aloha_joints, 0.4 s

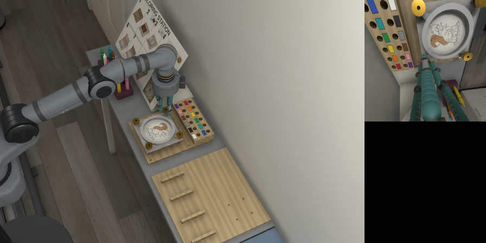R joints -24 23 68 25 -31 103 22, 725 80 921, 3 2 -100, -80 -60 -3, 25. Torso joints 740. Base. Camera 299 -895 2295, 27 53 -81, 91 -41 4
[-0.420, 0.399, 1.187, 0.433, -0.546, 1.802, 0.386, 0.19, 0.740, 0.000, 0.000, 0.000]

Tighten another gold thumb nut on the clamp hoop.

[-0.436, 0.422, 1.231, 0.335, -0.574, 1.873, 0.944, 0.00, 0.740, 0.000, 0.000, 0.000]
